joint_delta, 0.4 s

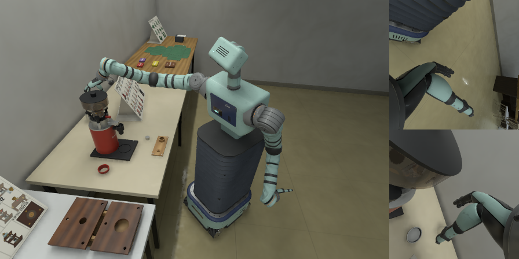R joints 54 71 -5 75 78 -106 46, 582 -567 1023, -6 -20 -98, 94 -34 2, 80, tips 12 -7 104, 18 85 106, 4 86 105. L joints -26 -1 22 84 29 -132 -24, -130 396 583, -89 44 7, 31 49 82, 81, tips 13 10 103, 18 -89 104, 3 -90 105. Torso joints 187. Base. Camera 838 597 1633, -52 -59 -62, -77 63 5

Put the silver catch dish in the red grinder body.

R365494517499412643426501i500501500m500500500 L500500500500500499500500 B500500500
